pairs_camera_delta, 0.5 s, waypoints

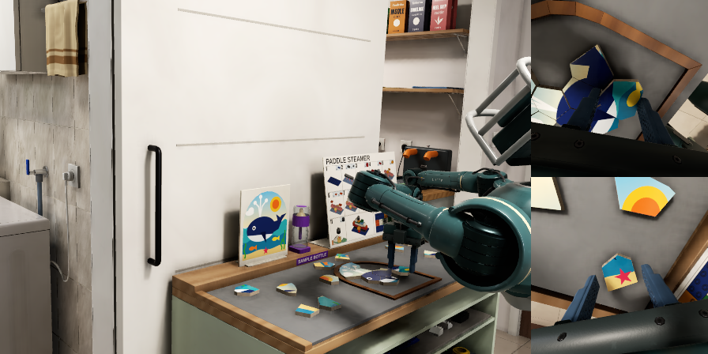R 518 205 1907, -3 98 17, -98 -7 21, 60. L 395 259 1535, -4 99 15, 82 12 -56, 52. Base. Camera 520, 4 -99 -15

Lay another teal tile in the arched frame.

R: position x=+1 y=+20 z=+1 | L: position x=-1 y=+14 z=+2 rotation rx=+0.0 ry=+0.0 rz=+0.0 grip=-5 | base forward=+0 left=+0 turn_left=+0.0
